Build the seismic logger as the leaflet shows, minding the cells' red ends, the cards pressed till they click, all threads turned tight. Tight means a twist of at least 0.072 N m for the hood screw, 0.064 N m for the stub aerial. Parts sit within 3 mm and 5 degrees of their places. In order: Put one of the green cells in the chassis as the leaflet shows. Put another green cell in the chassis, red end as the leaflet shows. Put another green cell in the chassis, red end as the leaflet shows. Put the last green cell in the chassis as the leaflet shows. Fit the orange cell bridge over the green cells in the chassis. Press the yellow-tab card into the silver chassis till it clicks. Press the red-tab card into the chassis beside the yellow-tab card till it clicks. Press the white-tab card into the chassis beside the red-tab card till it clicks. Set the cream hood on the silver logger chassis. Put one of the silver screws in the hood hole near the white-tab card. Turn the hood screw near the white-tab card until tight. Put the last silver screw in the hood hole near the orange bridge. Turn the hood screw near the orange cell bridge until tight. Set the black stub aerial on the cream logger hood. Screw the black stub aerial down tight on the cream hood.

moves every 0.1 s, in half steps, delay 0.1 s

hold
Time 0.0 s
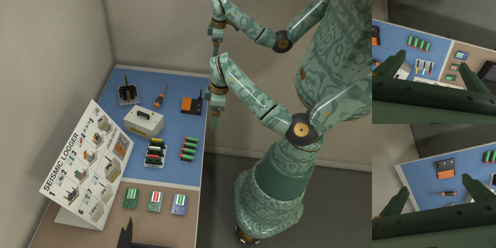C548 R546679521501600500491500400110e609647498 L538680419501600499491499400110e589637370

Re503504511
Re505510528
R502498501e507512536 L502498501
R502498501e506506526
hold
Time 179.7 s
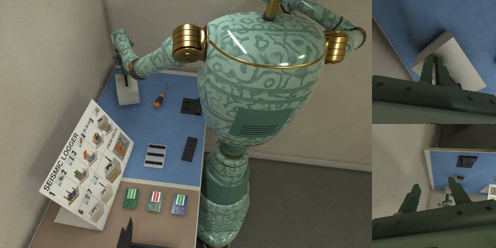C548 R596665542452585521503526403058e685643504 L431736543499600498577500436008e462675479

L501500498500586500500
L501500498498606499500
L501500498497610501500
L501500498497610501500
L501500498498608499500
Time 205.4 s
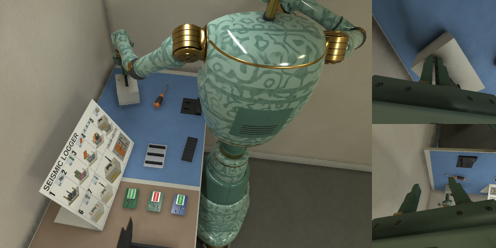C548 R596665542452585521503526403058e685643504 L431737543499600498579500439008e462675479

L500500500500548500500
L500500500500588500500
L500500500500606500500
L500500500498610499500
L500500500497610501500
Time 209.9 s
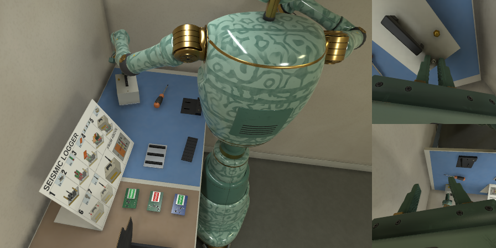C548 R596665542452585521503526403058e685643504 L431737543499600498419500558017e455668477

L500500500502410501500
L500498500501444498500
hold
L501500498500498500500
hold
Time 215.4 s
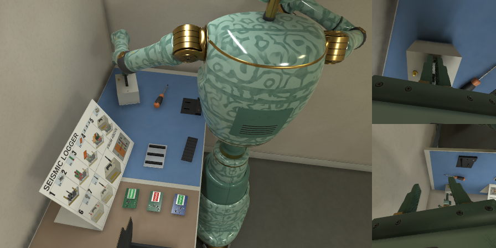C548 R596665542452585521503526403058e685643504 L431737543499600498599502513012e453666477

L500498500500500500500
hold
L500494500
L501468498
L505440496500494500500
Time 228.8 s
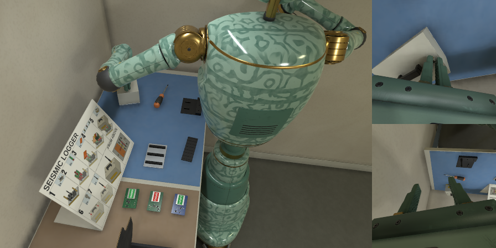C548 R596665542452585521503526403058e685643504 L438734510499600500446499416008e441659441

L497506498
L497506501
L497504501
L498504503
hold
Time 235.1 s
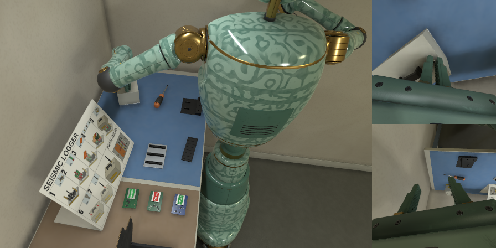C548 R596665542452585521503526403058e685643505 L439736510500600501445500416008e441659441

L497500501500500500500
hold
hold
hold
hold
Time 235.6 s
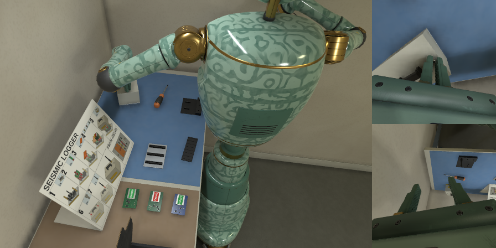C548 R596665542452585521503526403058e685643505 L439736510500600500445500416008e441659441

L497502501502542501500
L497502501502586501500
L497502501501600503500
L496504500501602503500e500502500
L496504500501602503500
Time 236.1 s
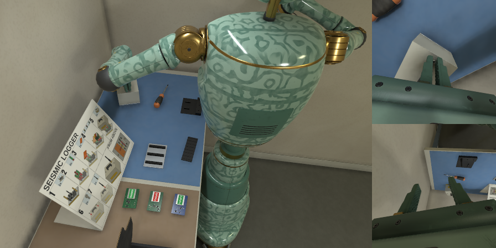C548 R596665542452585521503526403058e685643504 L439736510500600500412500453008e441658441

L496504500501602503500
L496504500501602503500
L496504503501602503500e502502501
L496504503501602503500
L496504503501604503500
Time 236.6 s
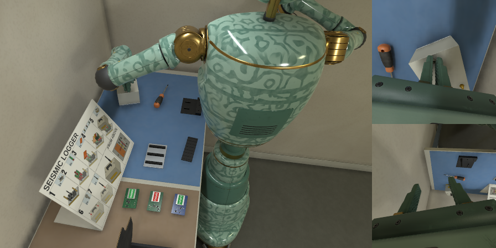C548 R596665542452585521503526403058e685643505 L438736510500600500411500545008e440657442

L496504503501604503500e502502501
L496504503501602503500
L496504503501602503500
L496504503501602503500
L498504503501602503500e502506501
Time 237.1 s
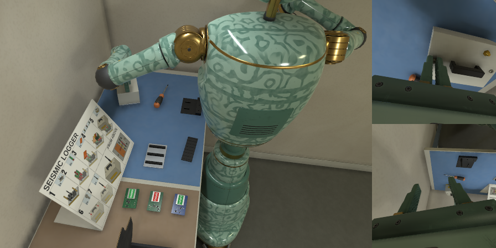C548 R596665542452585521503526403058e685643504 L438736510501600500486500599008e440657442

L498504503503602504500
L498504503503604504500
L498504503501602503500
L498504503502602501500e503504499
L498504503502602501500
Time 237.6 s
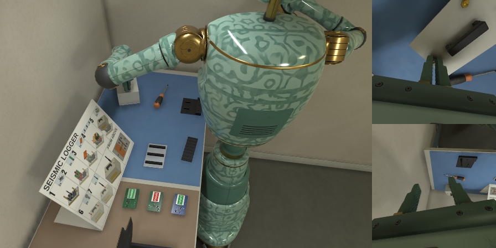C548 R596665542452585521503526403058e685643505 L438736511500600500574500568008e440656443

L499504502501602503500
L499504502501596503510
L499504502502560501509
L499502502502522501500
hold
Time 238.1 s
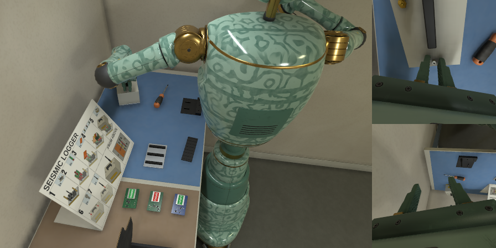C548 R596665542452585521503526403058e685643504 L438737511500600500600500492017e440656443

L500498500500492500500
L500498500498452499500e503508502
L500500500499412497500
L500500500501394498500
L501500498500390500500e502504501
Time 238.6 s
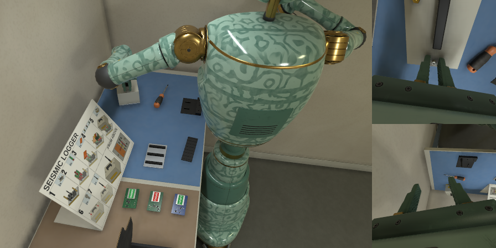C548 R596665542452585521503526403058e685643505 L438736511500600500597500525017e440657443

L503500499499390497500
L502500501501390498500
L500498500500390500500e503504499
L501498498499390497500
L501500498499390497500
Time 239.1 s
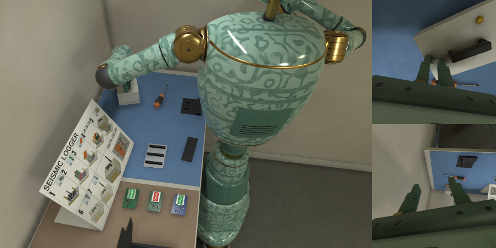C548 R596665542452585521503526403058e685643504 L438736511499600500528500596017e440658443

L498500499499390497500e503506499
L498498499501390498500
L500500500498390499500
L500500500498390499500e502504501
L500500500501390498500
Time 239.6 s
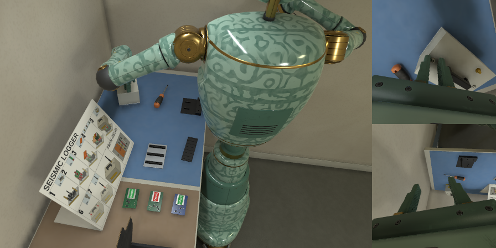C548 R596665542452585521503526403058e685643504 L438736511500600500431500572017e441658443

L501498498501390498500
L501498498499390497500e503506499
L500500500499390497500
L500500500499390497500
L500500500501390498500e503504499
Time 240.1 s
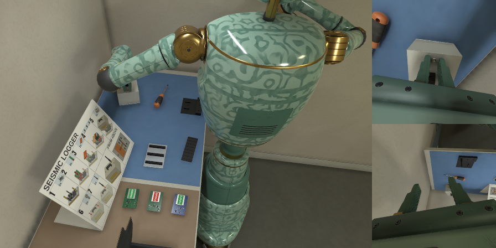C548 R596665542452585521503526403058e685643505 L438736511500600500403500476017e441659442

L500500500501390498500
L501498498499390497500
L500498500499390497500e503506499
L500500500499390497500
L500500500501388498500
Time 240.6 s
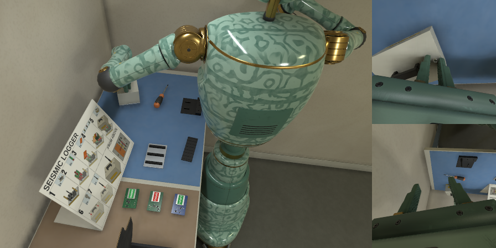C548 R596665542452585521503526403058e685643504 L438736511500600500472500404017e442660442

L500498500500390500500e504506497
L501498498498398499500
L500500500501436498500
L500500500
L501500498500498500500
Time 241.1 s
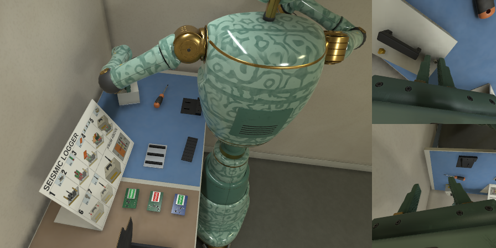C548 R596665542452585521503526403058e685643505 L438736511500600500558500418017e442661442

hold
L500498500500500500484
L501498498
L500496496500508500500
L500496496500546500500
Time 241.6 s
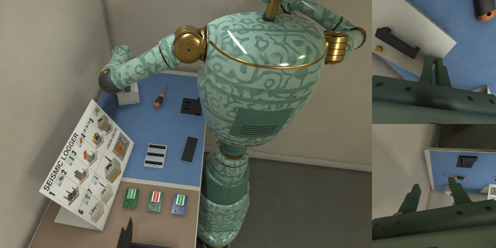C548 R596665542452585521503526403058e685643505 L438737511500600500559500419008e442661441

L500496496499588502500
L500496496501608503500e498496499
L500496496501612503500
L500496496499612502500
L499496497498610503500
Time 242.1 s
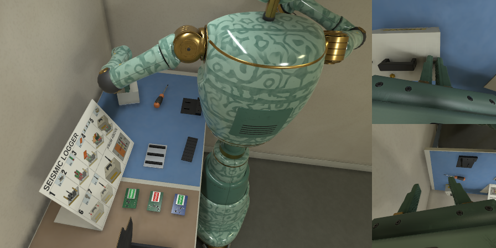C548 R596665542452585521503526403058e685643505 L438737511500600501487501401008e442660441

L499496497501610503500e500498500
L499496497501612503500
L499496497499610502500
L501496498498608503500
L501496498501610503500e498498499
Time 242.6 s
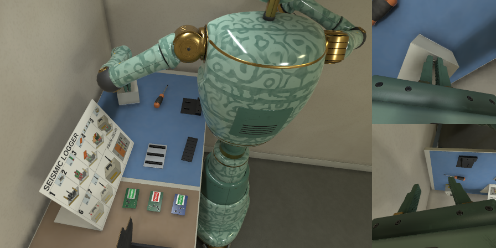C548 R596665542452585521503526403058e685643504 L438737511500600501408501461008e441659442

L501496498501610503500
L501496498501610503500
L502496497499610502500
L502496497499610502500e499498502
L504496497499610502500
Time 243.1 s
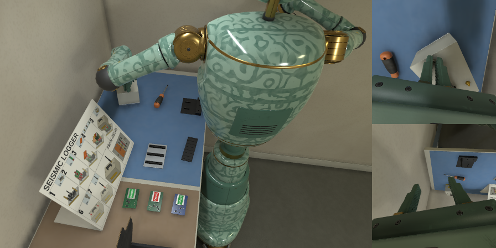C548 R596665542452585521503526403058e685643504 L438737511500600501420500560008e441658442

L504496497501610503500
L504496497501610503500
L504496497499610502500e498498499
L502496497499610502500
L502496497499610502500
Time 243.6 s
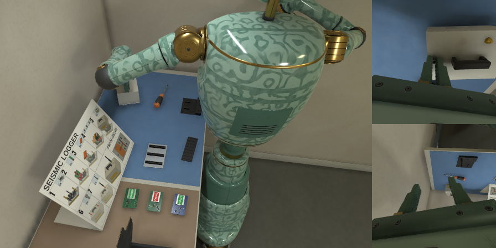C548 R596665542452585521503526403058e685643504 L438737511499600500512500599008e440657442

L502496497499610502500
L503496495499610502500e499498502
L503496495499610502500
L502496497500610500500
L502496497500602500510
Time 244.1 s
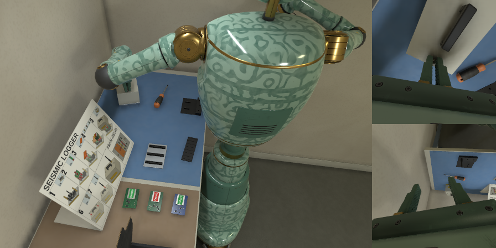C548 R596665543452585521503526403058e685643504 L438737511499600500592500540008e440657442

L500496496499564502508
hold
L501500498500504500500
L500500500500492500500
L500500500500452500500e504508497
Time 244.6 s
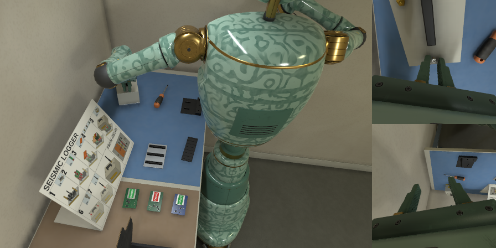C548 R596665542452585521503526403058e685643504 L438736510500600500600500491016e440655442

L500500500501412498500
L501500498499394497500
L500498500499390497500
L500498500501390498500e504506497
L500500500501390498500
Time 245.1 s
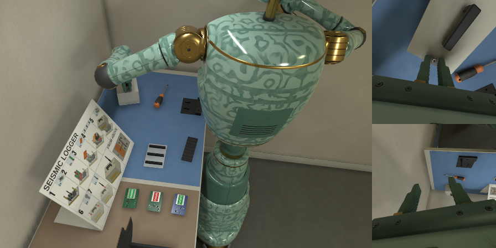C548 R596665542452585521503526403058e685643505 L438736510500600500578500562016e440656442

L501500498499390497500
L501500498499390497500
L500500500498390499500e503506499
L500500500498388499500
L500498500499390497500
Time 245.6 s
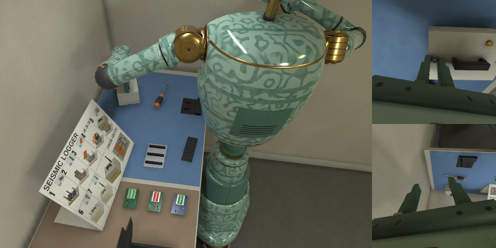C548 R596665542452585521503526403058e685643504 L438736510500600500485500599016e440657442

L500498500501390498500e502504497
L501500498501390498500
L501500498499390497500
L498498499499390497500e502504501
L500498500498390499500
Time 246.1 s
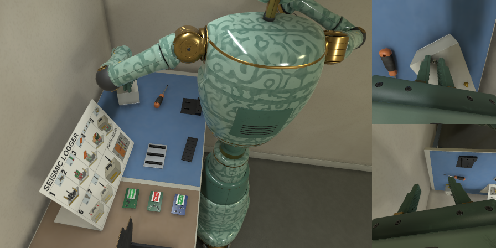C548 R596665542452585521503526403058e685643505 L438736510500600501407500536016e441658442

L501500498499390497500
L500500500501390498500e504506497
L500500500501390498500
L500500500499390497500
L500498500499390497500e503504499
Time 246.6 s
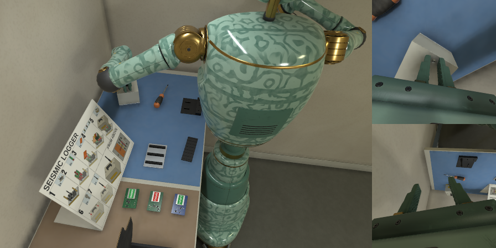C548 R596665542452585521503526403058e685643505 L438736510500600501422500438016e441659441

L500498500499390497500
L501500498500390500500
L500500500500390500500e504506497
L500498500501390498500
L500498500501398498500
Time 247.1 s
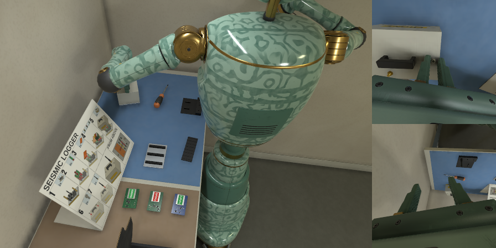C548 R596665542452585521503526403058e685643504 L438736510499600500515500401016e442660441

L501500498499436497500
L501500498500478500500
L500500500500496500500
hold
hold
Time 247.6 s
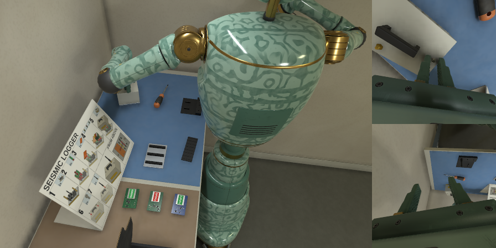C548 R596665542452585521503526403058e685643504 L438736510500600500560500420016e442660441

L500498500500502500484
L499500502500508500500
L500500500502546501500e503504499
L500500500501588503500
L500500500501606503500
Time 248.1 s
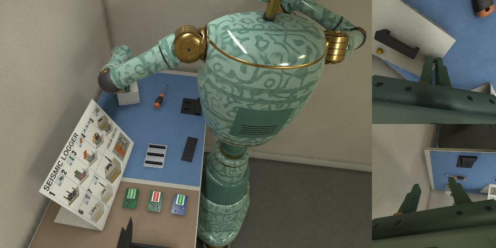C548 R596665542452585521503526403058e685643504 L438736510500600501548500412008e442661441

L500500500499610502500e497498501
L500500500499610502500
L500500500501610503500
L498500499501610503500e500498500
L498500499499610502500
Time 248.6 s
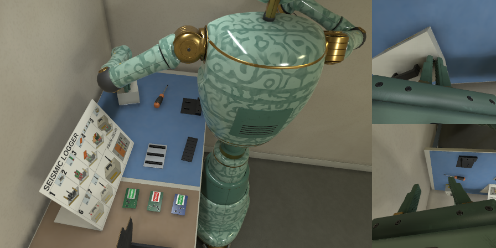C548 R596665542452585521503526403058e685643505 L438736511500600501449500414008e441659441

L498500499499610502500
L498500499501610503500
L498500499501610503500e500500500
L498500499501610503500
L498500499500610504500
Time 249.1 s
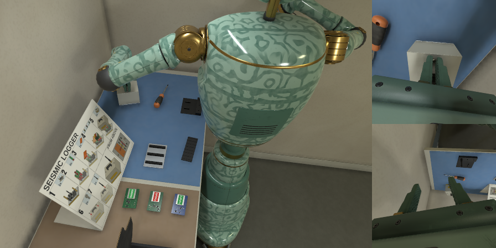C548 R596665542452585521503526403058e685643504 L438736511500600501400500501008e441659442

L498500499500610504500
L498500499501610503500e500500500
L498500499501610503500
L498500499501610503500
L498500499501612503500e499498502
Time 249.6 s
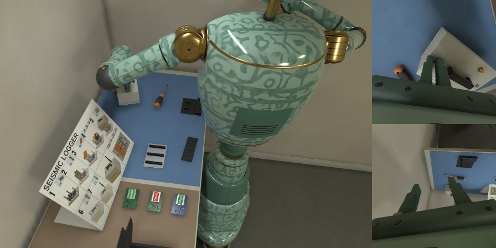C548 R596665542452585521503526403058e685643504 L438736511500600501450500587008e441658442

L498500499501612503500
L497500501501610503500
L497500501501610503500e499500502
L497498501501610503500
L497498501501610503500
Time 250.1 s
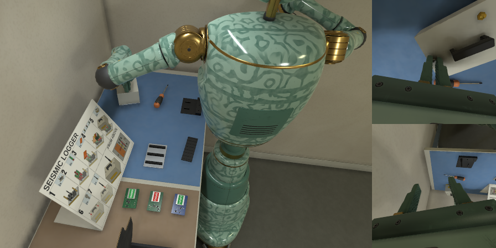C548 R596665542452585521503526403058e685643504 L438736510501600500551500586008e440657443

L497498501503610504500
L497498501503610504500e501500498
L497498501501604503510
L497498501499564502508
L500500500
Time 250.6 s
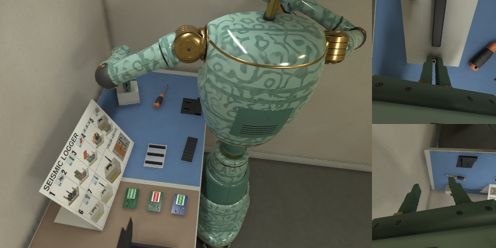C548 R596665542452585521503526403058e685643504 L438736510500600500600500501015e440656443

hold
L501500498500492500500
L501498498501454498500
L500498500501412498500e502504497
L500500500501394498500
